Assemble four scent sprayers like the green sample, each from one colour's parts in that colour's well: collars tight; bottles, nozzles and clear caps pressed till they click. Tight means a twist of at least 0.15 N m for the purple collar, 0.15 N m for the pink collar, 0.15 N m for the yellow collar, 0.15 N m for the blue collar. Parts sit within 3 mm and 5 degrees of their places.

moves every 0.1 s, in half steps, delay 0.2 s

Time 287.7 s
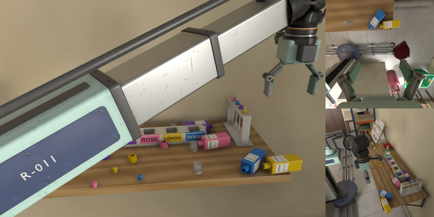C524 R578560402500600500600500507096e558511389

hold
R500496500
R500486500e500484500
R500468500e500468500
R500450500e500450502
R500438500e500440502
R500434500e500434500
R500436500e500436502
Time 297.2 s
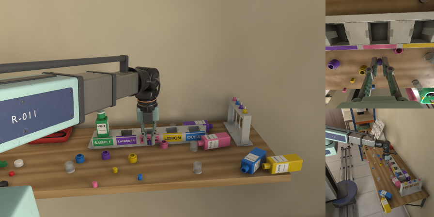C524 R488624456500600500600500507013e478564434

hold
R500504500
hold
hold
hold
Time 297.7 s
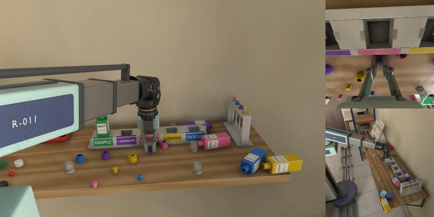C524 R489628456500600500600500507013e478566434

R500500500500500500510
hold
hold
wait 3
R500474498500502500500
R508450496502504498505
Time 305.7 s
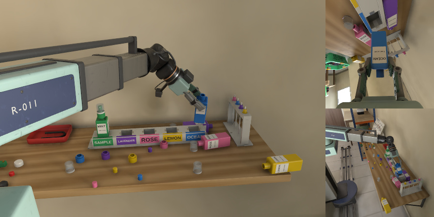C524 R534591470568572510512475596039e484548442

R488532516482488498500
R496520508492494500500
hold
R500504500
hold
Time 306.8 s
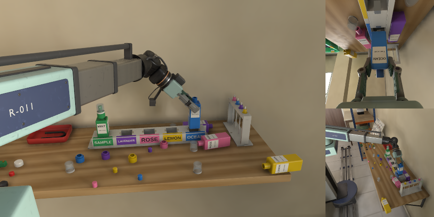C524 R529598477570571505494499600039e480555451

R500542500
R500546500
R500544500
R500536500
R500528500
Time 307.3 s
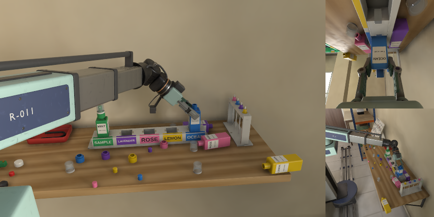C524 R529606477571570504494500600039e479561451

R500528498500500502500
R500530500
R500526500
R500518500
R500508500
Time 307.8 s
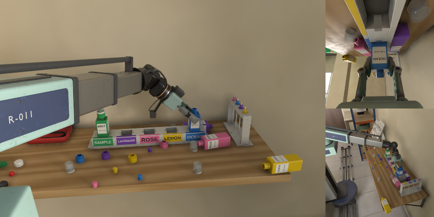C524 R529609477572569505493500600039e479565452

R500504500
R500500500
hold
hold
R500500500500500502515
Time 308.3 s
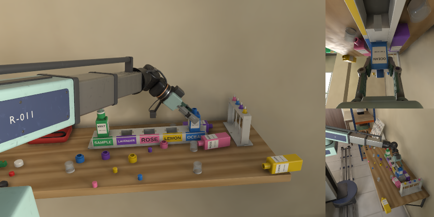C524 R529609477571570505494500600039e479564451

hold
hold
hold
hold
hold
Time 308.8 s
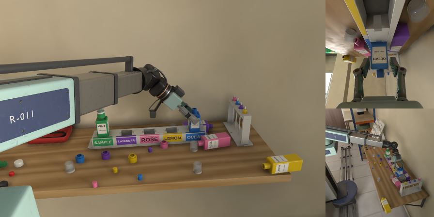C524 R529609477571570505494500600054e479564451

R486474498
R470444497
R462408497
R470390493500498500500
R507396474
R545414451500496500500
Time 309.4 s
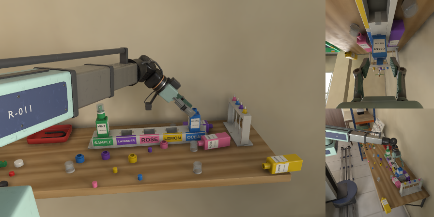C524 R524596476571570505493500600054e475553450

R577442428
R592466416500496500503
R598482408
R602490406500496500504
R602494406500496500500
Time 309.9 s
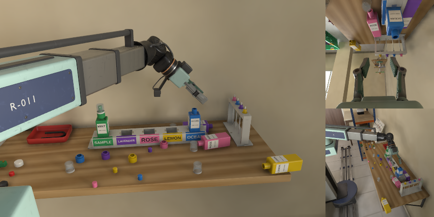C524 R536584464570571506491500600054e483543440

R602498406
R602504406500496500500
R602508406
R602516406500496498500
R598526410500496498503
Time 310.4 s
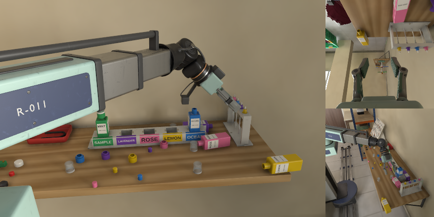C524 R560583442570571509488500599058e505542417

R592548416
R581570426500498500500
R557596447498498500500
R531614471
R510608490
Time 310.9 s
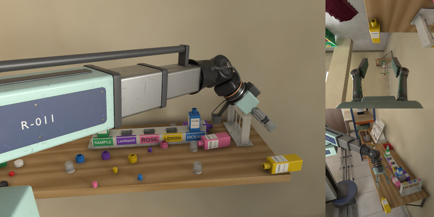C524 R579595425570571510486500599061e521551402

R502588498
R500556500
R498532500
hold
hold
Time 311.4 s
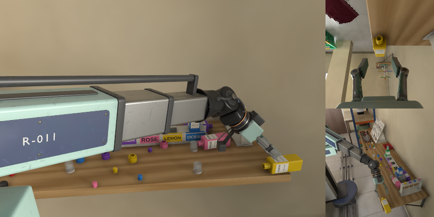C524 R580612424570571510485501599061e522566401

R500500500
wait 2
R508518500
R514536502
R522554504
R524560504
R524558502
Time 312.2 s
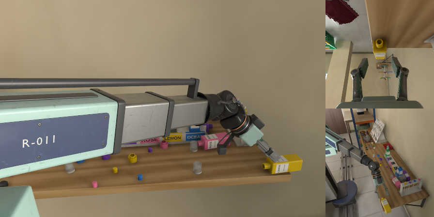C524 R581616424570571510485500599061e524571402

R520550502502498500500
R514532502
R506518500
R502506500500500500500
hold
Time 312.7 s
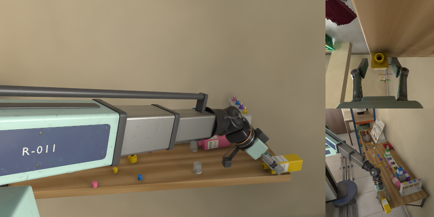C524 R586626424570571511485500599061e528578402

R500500500500500500460
R500500500500500500460
R500500500500500500460
R500500500500500500460
R500500500500500500490
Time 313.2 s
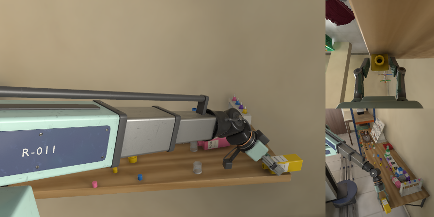C524 R586627424570571511485500599039e528579402

R500500500500500500490
R500500500500500500490
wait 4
R500470500
R500438500
R500400500502502502500
R498382500506504504500
R500370502510506506500
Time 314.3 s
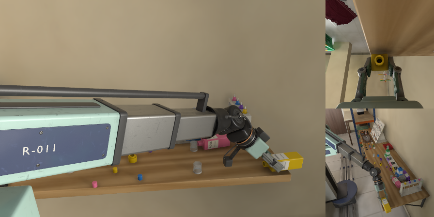C524 R586623424570571511485500599039e528576402

R498366502514508508500
R494364506518510510500
R484368512524512512500
R459382525534518521500
R435398541541524527500
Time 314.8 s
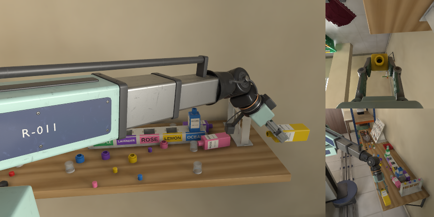C524 R585593425566574514490490599039e529546401

R413422556549532535500
R399442568553536541500
R391462572553538545500
R384474576551538547500
R382484576549538549500
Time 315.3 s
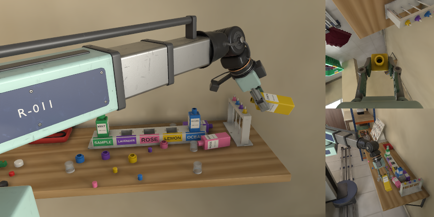C524 R572575434555580525513462592039e522530402

R382492578547538551500
R382498576545538553500
R382502578543538555500
R382506576541538559500
R382510576539538561500
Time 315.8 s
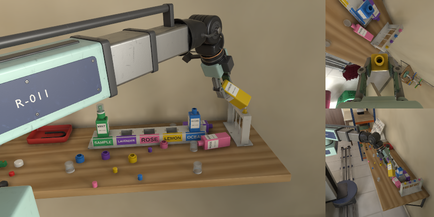C524 R545571451533584544557446562039e508525408

R385516574537538563500
R387522574533538563500
R395538568531538565500
R407556562527536565500
R435586543523528556500
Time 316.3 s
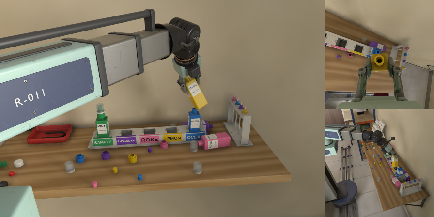C524 R520574467511579560590467528039e498531414

R466606523517522544500
R488606508511514528500
R498586500506508516500
R500554498
R502530498
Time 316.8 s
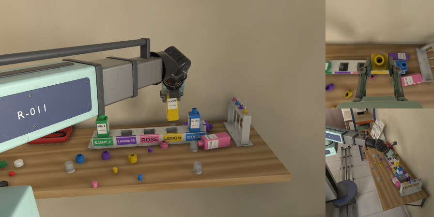C524 R509592475496571570600498507039e497551414

hold
hold
hold
hold
hold
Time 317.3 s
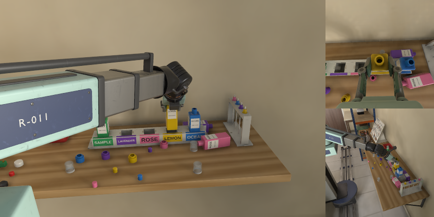C524 R509598474496571571600499507039e497554414

R500508500
R500518500
R500528500
R500536498
R500544498
R500548498
R500544500
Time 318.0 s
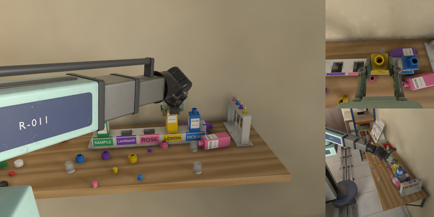C524 R509603474496571571600499507039e497559414

R500534500
R500526500
R500528500
R500528500
R500526498496500500500
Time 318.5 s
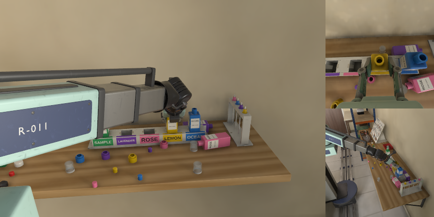C524 R509609474496570572600499506039e497564414

R500516498
R500508498
R500502498
R500500498
R500498498
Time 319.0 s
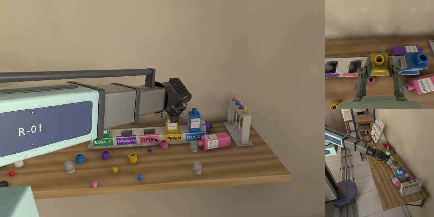C524 R509609475496569572600500506039e497564414

hold
hold
R500498498496500500515
hold
hold
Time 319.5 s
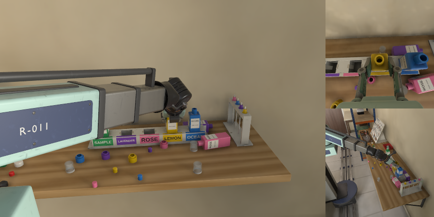C524 R509609475496570572600500506039e497564414

hold
hold
hold
R502476484
R503448470498500502500
R505416464494508510500
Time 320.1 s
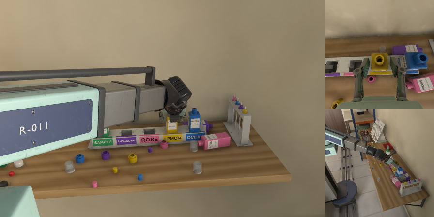C524 R509609474496571570600500506054e497562414

R509404472486518522496
R528420495473532533500
R550448517465540543491
R567474535461548547500
R575488545459552547496
